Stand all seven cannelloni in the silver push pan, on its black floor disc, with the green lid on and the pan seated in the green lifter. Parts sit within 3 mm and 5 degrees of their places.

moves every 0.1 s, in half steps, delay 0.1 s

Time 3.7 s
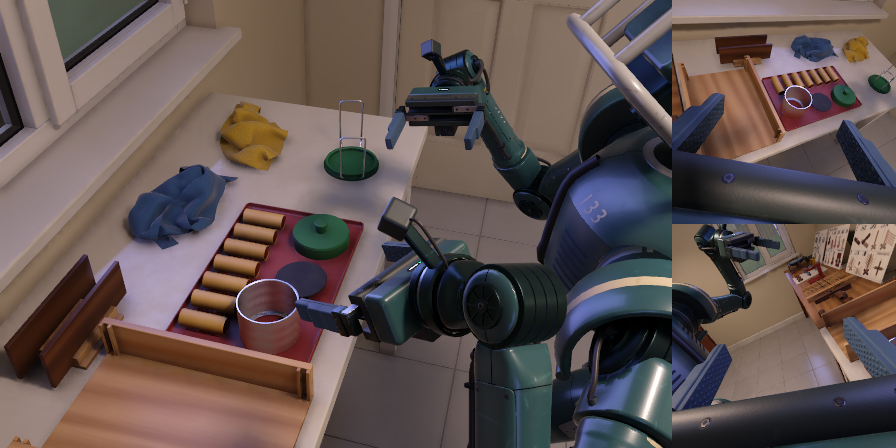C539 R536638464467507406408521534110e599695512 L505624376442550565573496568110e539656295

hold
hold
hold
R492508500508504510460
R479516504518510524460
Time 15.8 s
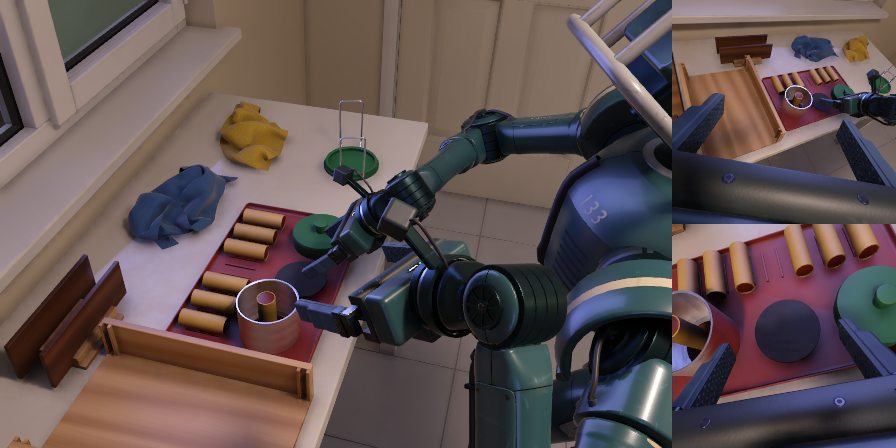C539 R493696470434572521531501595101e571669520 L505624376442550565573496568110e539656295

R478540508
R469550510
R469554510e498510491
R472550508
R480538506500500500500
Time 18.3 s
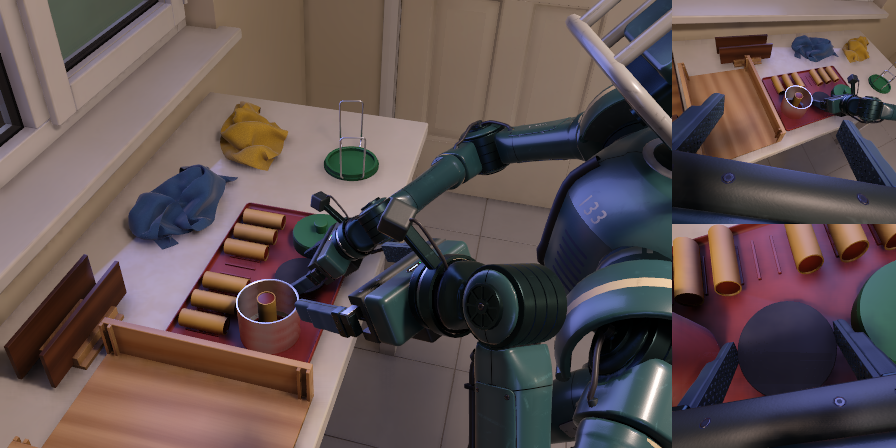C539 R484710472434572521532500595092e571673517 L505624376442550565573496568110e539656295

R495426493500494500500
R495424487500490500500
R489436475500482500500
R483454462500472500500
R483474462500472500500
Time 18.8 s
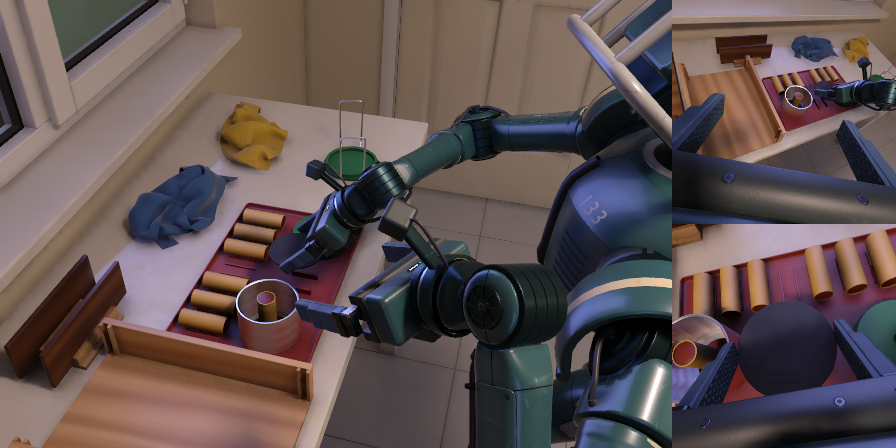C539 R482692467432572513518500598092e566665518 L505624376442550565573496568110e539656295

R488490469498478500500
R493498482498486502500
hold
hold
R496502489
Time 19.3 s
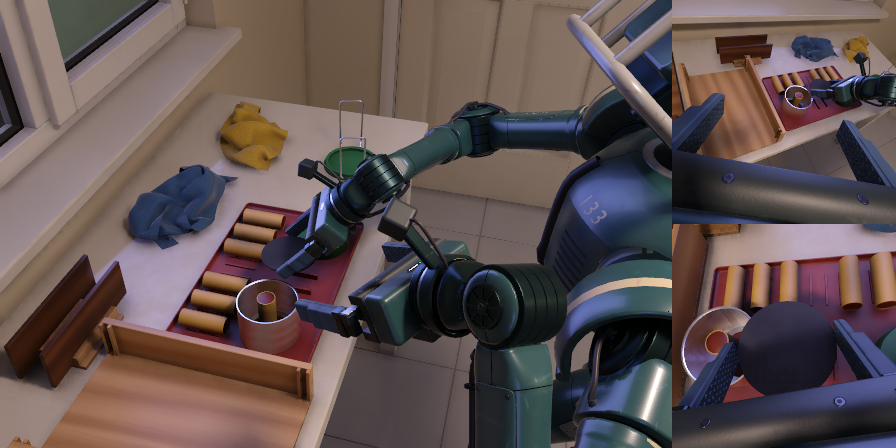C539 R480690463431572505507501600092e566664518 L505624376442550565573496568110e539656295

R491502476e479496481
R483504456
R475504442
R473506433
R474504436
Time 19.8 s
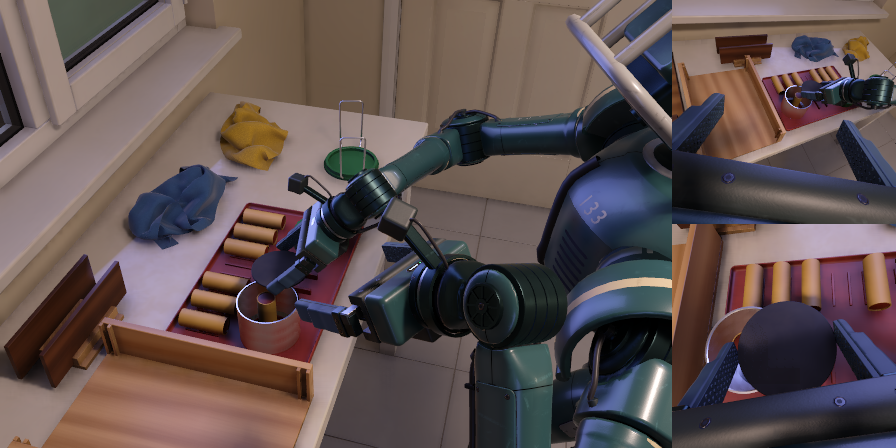C539 R475691451431572505508501600092e558665509 L505624376442550565573496568110e539656295

R480508449500500500500
R486512467
R495514483
R499514494500500500500
R500512500
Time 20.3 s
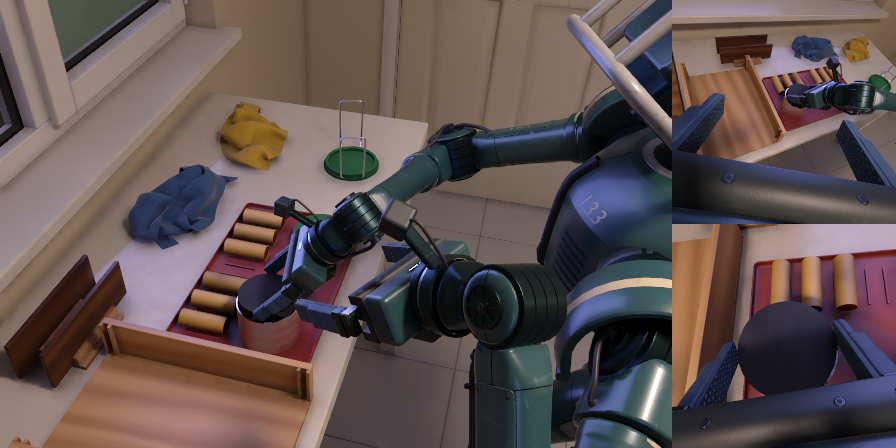C539 R472694443431572505508501600092e554666502 L505624376442550565573496568110e539656295

R500508500
hold
R500502500
hold
hold
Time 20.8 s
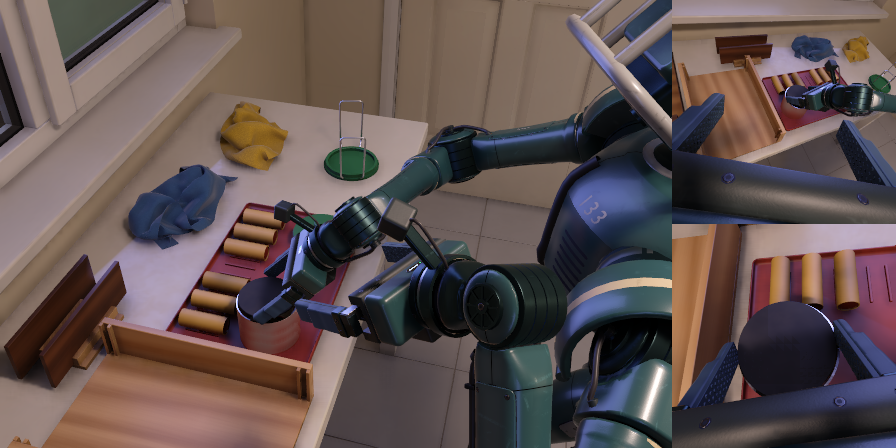C539 R472696443431572505508501600092e554667501 L505624376442550565573496568110e539656295

R500500500500500500518
hold
hold
hold
hold
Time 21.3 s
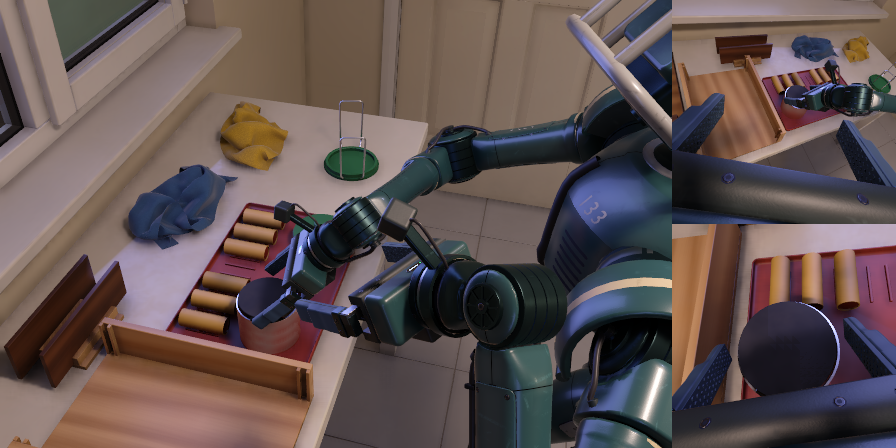C539 R472696443431572505508501600110e554667501 L505624376442550565573496568110e539656295

R500504500
R500510500
R498520502500500502500
R496526501
R494530501501500504500
R494528499
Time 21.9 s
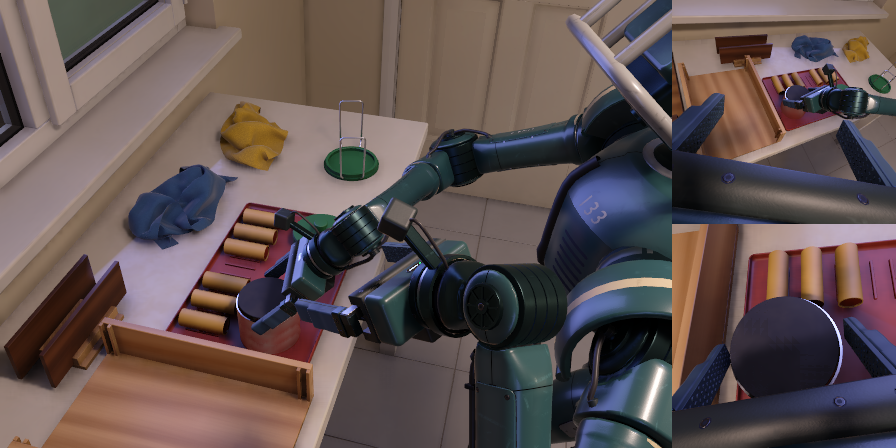C539 R471701443430571505508501600110e555669501 L505624376442550565573496568110e539656295

R496522501502500502500
R498514502
hold
hold
R500500500
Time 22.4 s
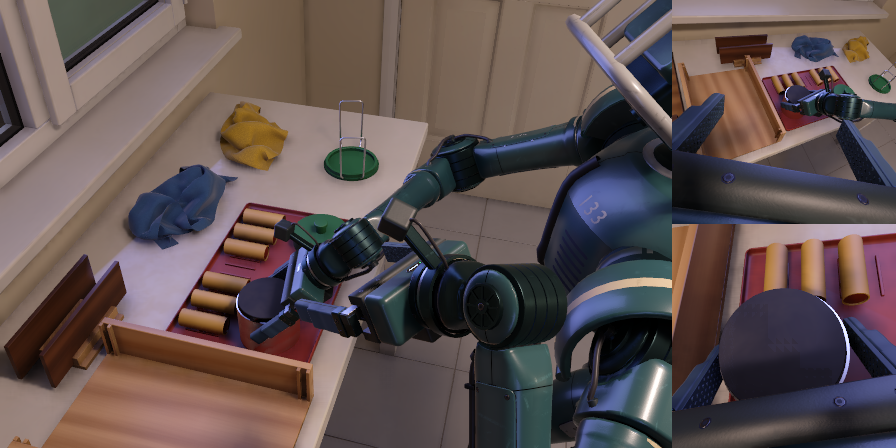C539 R471704443429570505508500600110e556671500 L505624376442550565573496568110e539656295

R500500500500500500482
hold
hold
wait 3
R500496500
R500490500
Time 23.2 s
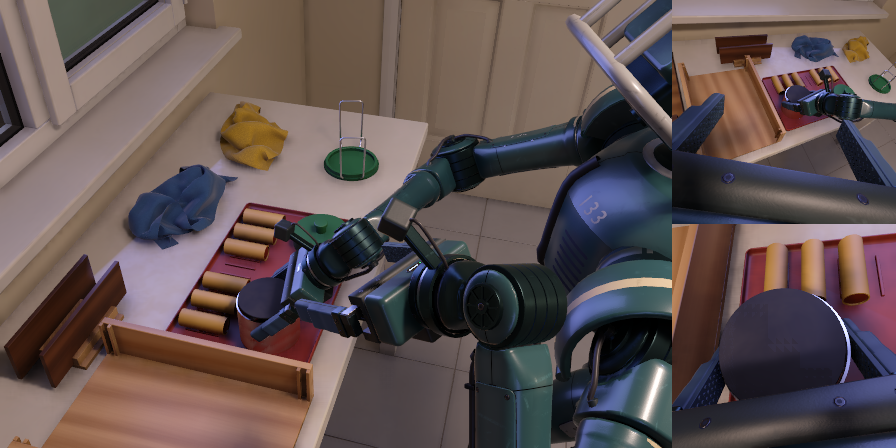C539 R471704443429570505508500600101e556671500 L505624376442550565573496568110e539656295

R500476500
R500464500
R498448500
R498438500
R498430500
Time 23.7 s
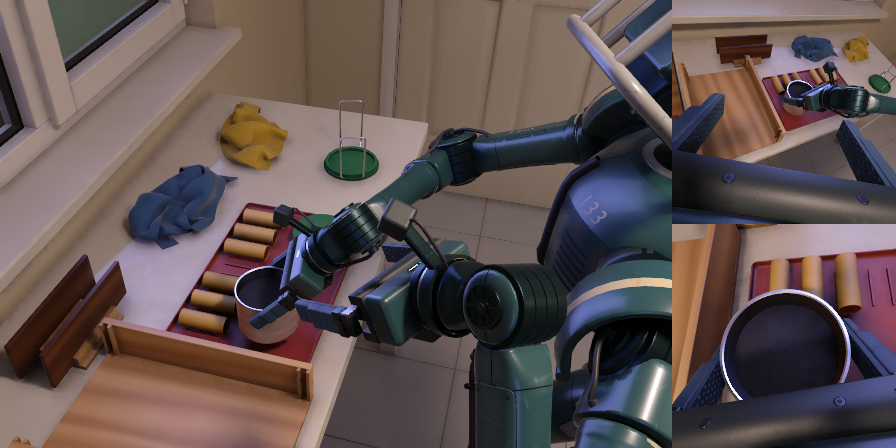C539 R471693443429570505508500600101e553666501 L505624376442550565573496568110e539656295

R500430500
R502434509
R506438520
R513450548e514472542
R520462572500498502500
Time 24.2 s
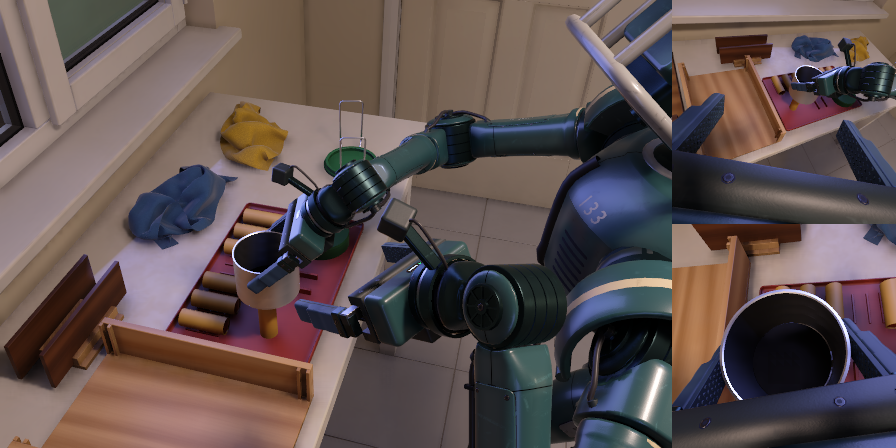C539 R472677448429570505508500600101e552659505 L505624376442550565573496568110e539656295

R526474593
R528478602
R529480606500498500500
R529480606
R531484606
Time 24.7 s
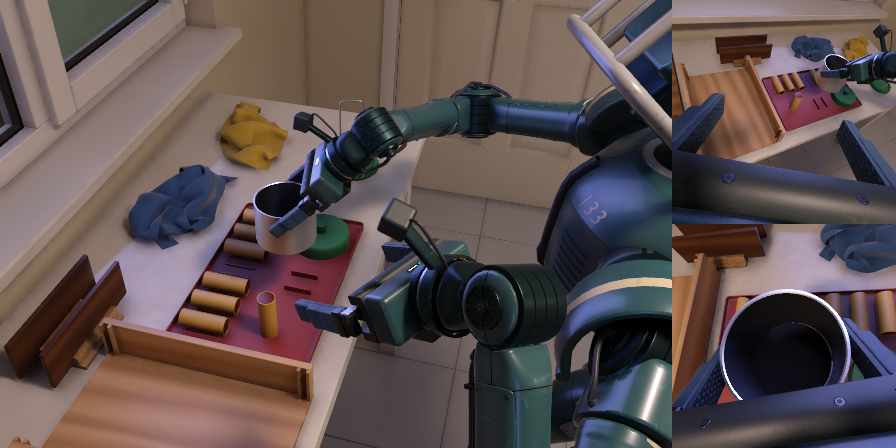C539 R478672471429570504506500600101e564656521 L505624376442550565573496568110e539656295

R531490606500498500500
R531496608
R531498608500498500500
R531498606e580478539
R531498608e577476532
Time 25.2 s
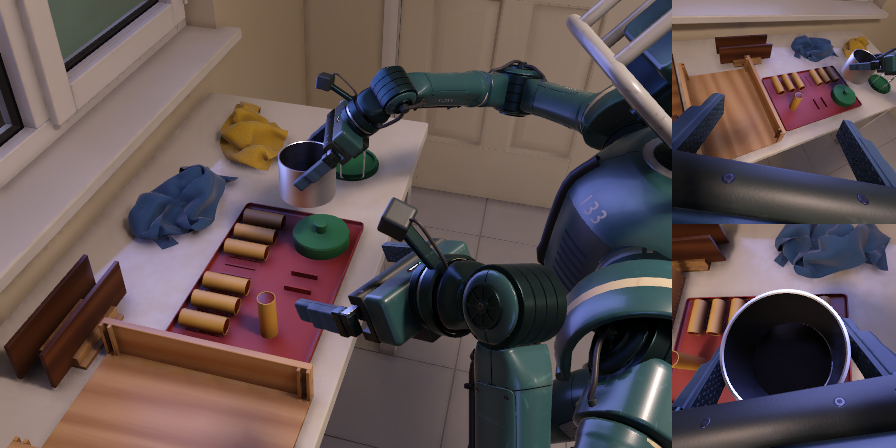C539 R486670500429570502504500600101e585653536 L505624376442550565573496568110e539656295

R531498608e574478526
R531500608500498500500
R531500608
R533500609
R533498607502498500500
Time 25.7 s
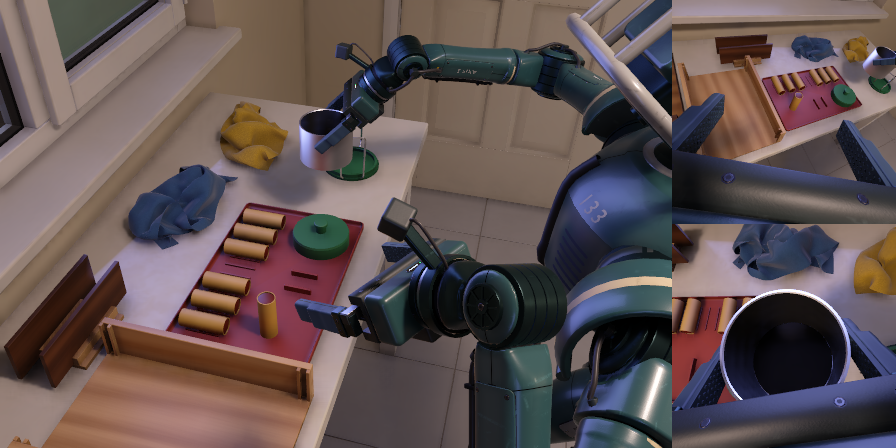C539 R495671531429570501503501600101e607647543 L505624376442550565573496568110e539657295

R531498606
R531500608
R531500606
R530500604502498500500
R527498595
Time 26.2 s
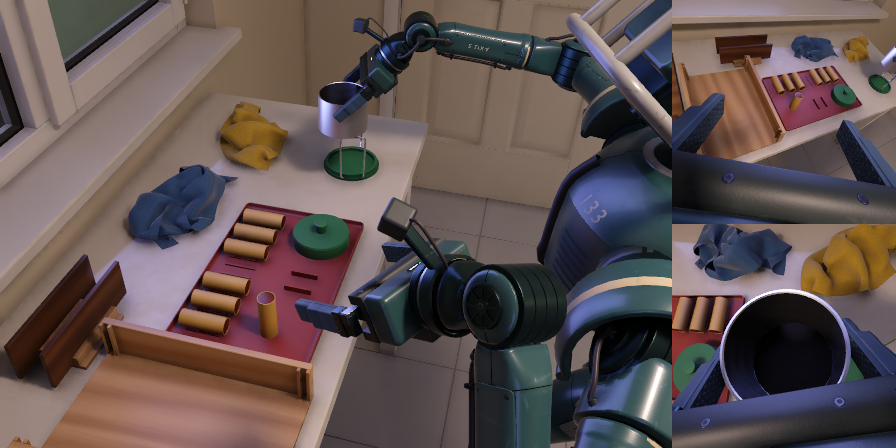C539 R502671556429570501501500600101e614644544 L505624376442550565573496568110e539657295

R522500572
R515500546500500500500
R508500522
hold
hold
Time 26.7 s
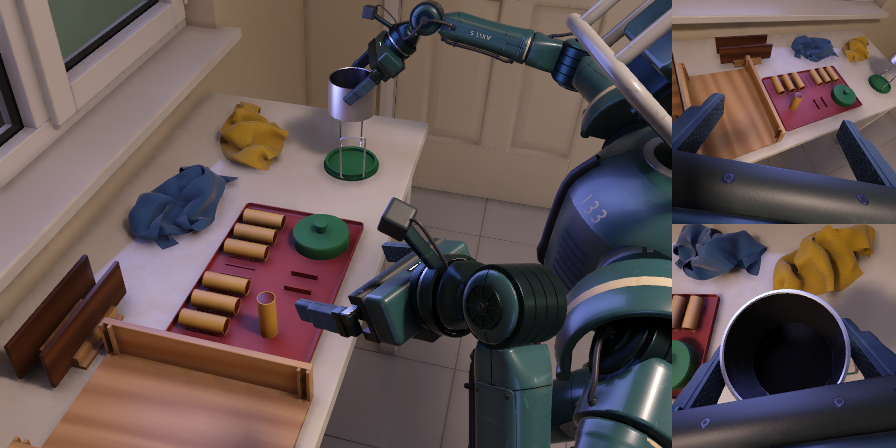C539 R505671570429570500500500600101e614644544 L505624376442550565573496568110e539657295

hold
R500510500
R500526500
R502550500
R502566500
R502576500
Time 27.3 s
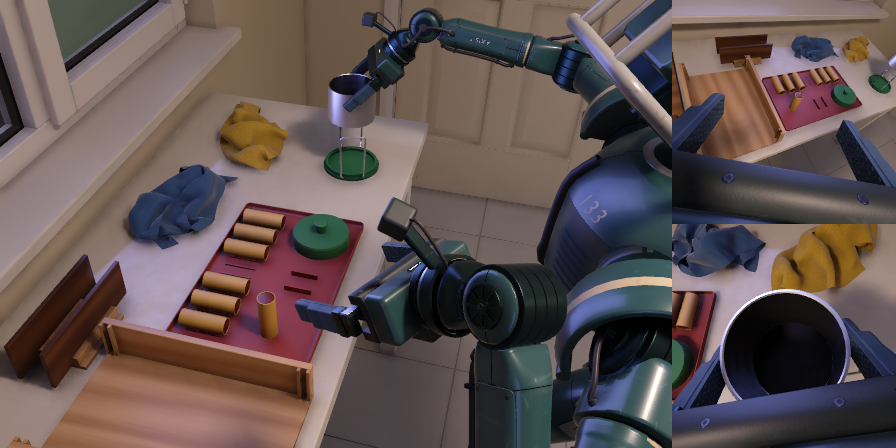C539 R505678570429570500500500600101e615646543 L505624376442550565573496568110e539657295

R502576500
R502570500
R502560500
R502544500
R500528500
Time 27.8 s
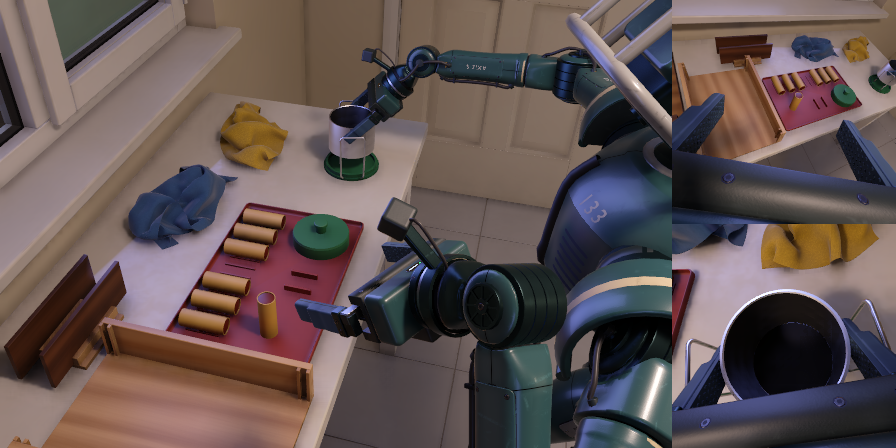C539 R506697571429570500500500600101e615651542 L505624376442550565573496568110e539657295

R500512500
hold
hold
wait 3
R500502498
R500504498
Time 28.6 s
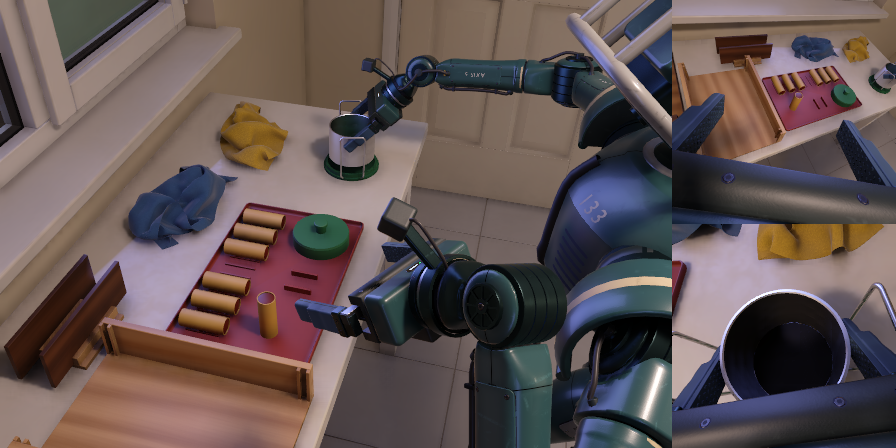C539 R505699571429570500500500600101e614652542 L505624376442550565573496568110e539657295

R500508498
R499508496
R501510496
R500510498
R500510498
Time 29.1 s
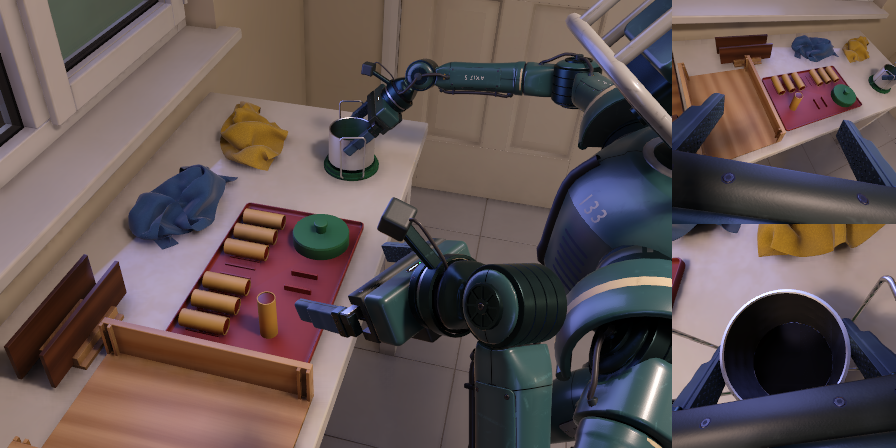C539 R505702570429570500500500600101e614653542 L505624376442550565573496568110e539657295

R500510498
R500510500
R500508500
R500508500
R500508500
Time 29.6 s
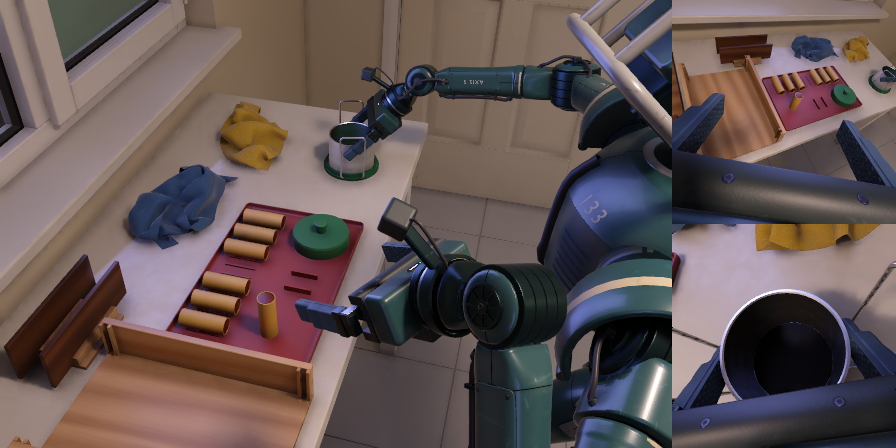C539 R505704570429570500500500600101e614654542 L505624376442550565573496568110e539656295

R502510500
R500500500
hold
hold
hold
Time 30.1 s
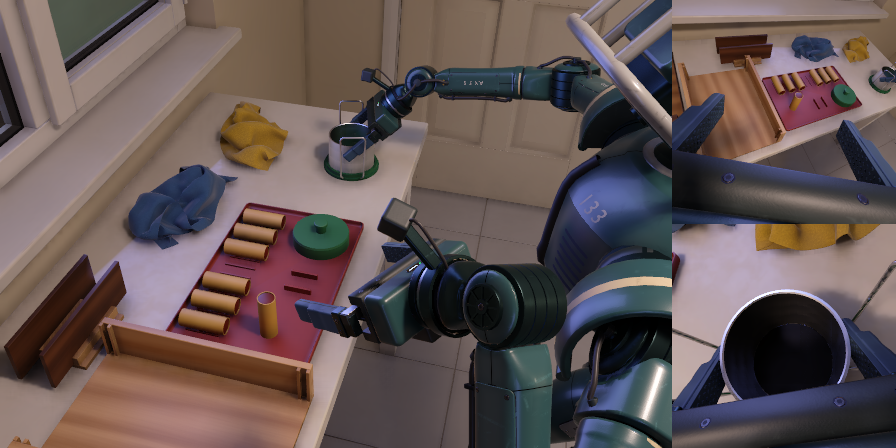C539 R505704570429570500500500600101e614654542 L505624376442550565573496568110e539657295

hold
hold
R502500500500500500510
R502500500500500500505
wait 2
R500496500
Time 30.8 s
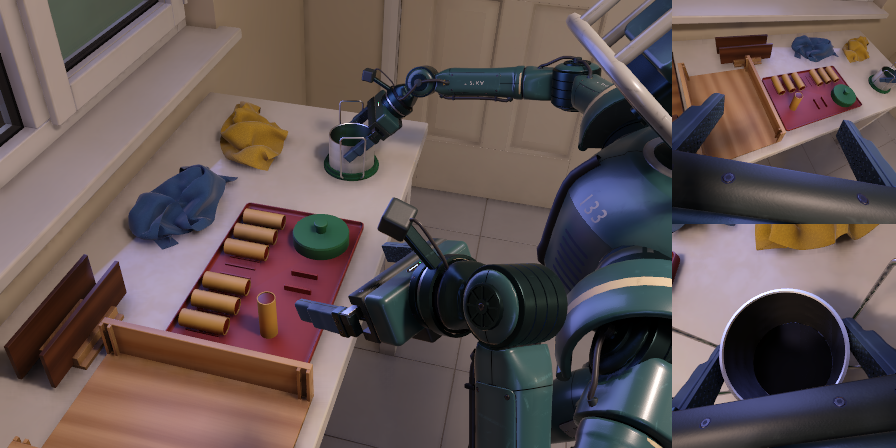C539 R506704570429570500500501600106e614654542 L505624376442550565573496568110e539656295

R504488501
R508474500
R512452500
R513432499
R513416499
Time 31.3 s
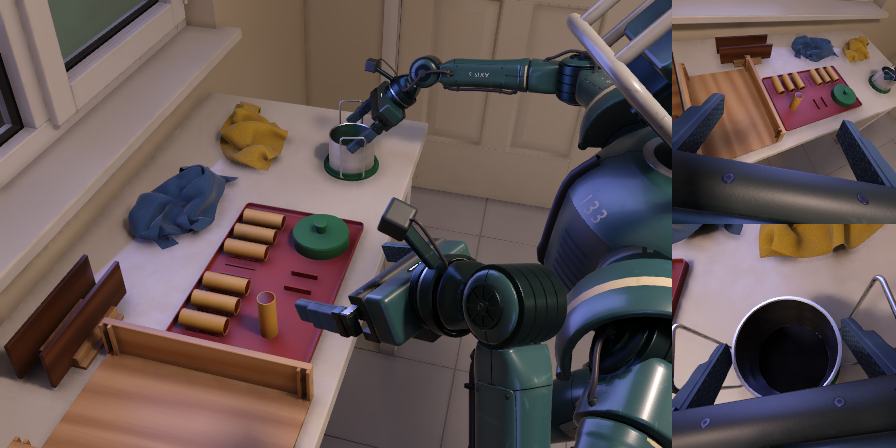C539 R507697570429570500500500600106e616651542 L505624376442550565573496568110e539657295

R508412491
R501422476
R494442452500500500460
R485468425500500502460
R480488408500502502460
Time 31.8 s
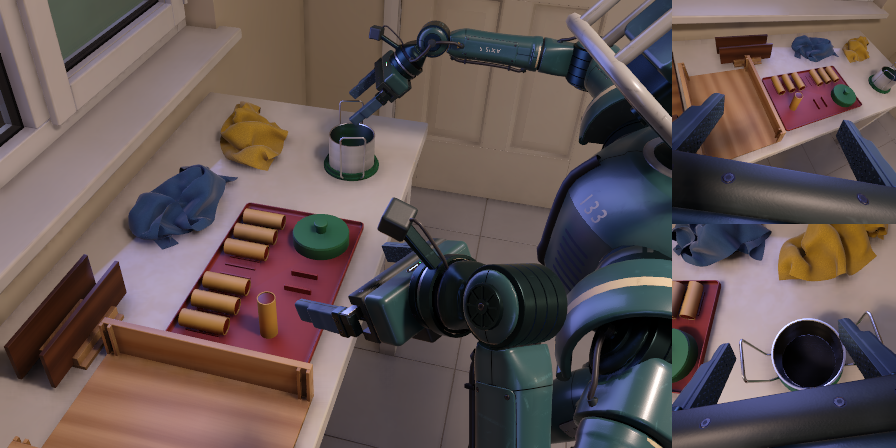C539 R508678560428570501501500600092e621644543 L505624376442550565573496568110e539657295

R476500397500502502460
R475502395499502504461
R475502395
R475506395
R474508397500500502500
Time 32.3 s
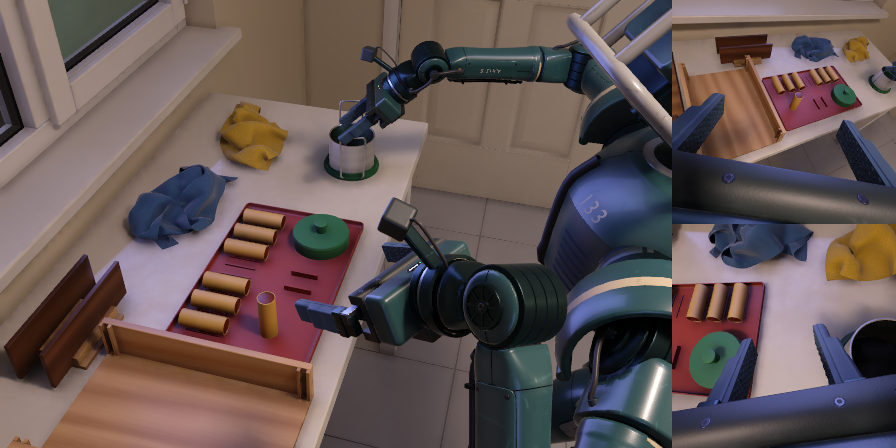C539 R503678536427568502502500600052e619646543 L505624376442550565573496568110e539656295

R476510397500502502500
R477510395500502502500
R477510395500502502500e443532488
R477510395500502502500
R476510397499502504500
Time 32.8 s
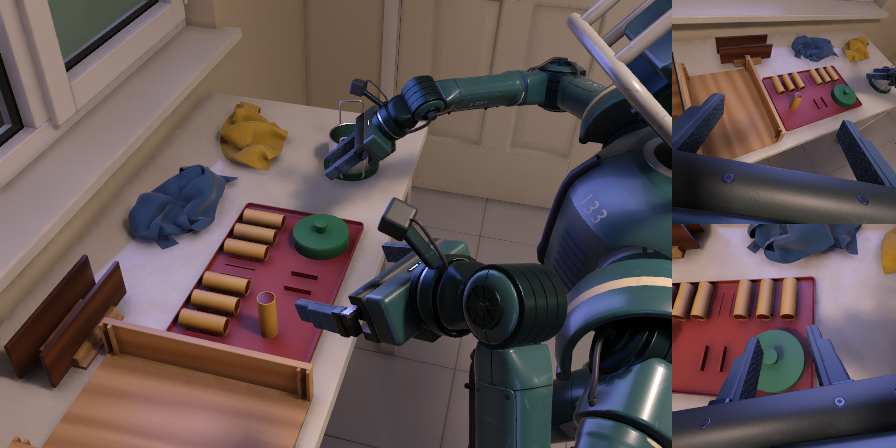C539 R496680506425566503504500600044e603656540 L505624376442550565573496568110e539656295

R477512395
R476512397500502502500
R476510397
R476508397502502502500
R476510397e422530443
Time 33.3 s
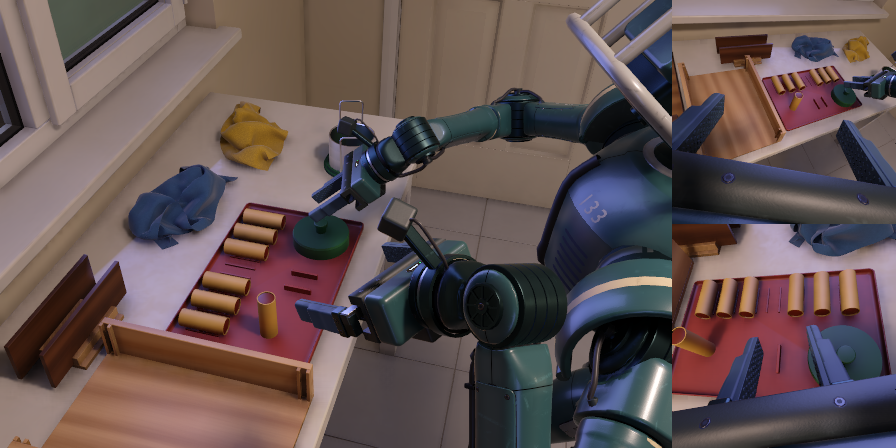C539 R490683479424565505506500600044e583667529 L505624376442550565573496568110e539656295

R475510395500502502500e423526437
R477510395499502504500e428524432
R478512397
R477514401502500502500e438510432
R481514414e441486447
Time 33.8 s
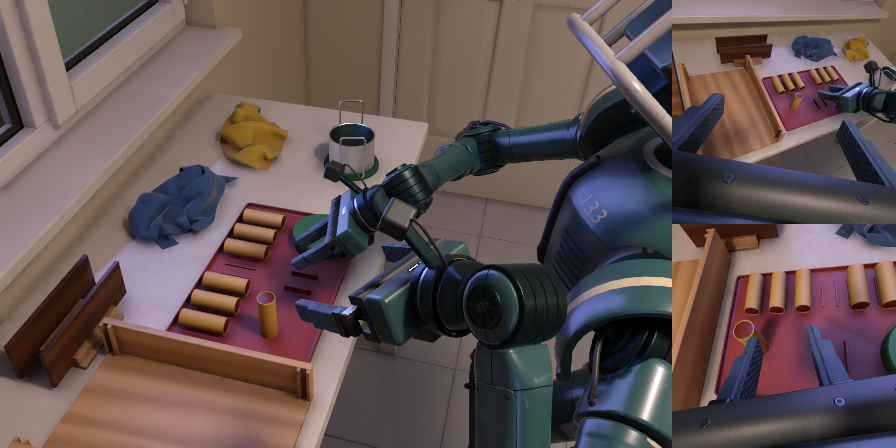C539 R484686451422563506507500600044e564672511 L505624376442550565573496568110e539656295

R486514440e455474468
R493510466e473476484
R497506485e489488494
Re496496497
hold
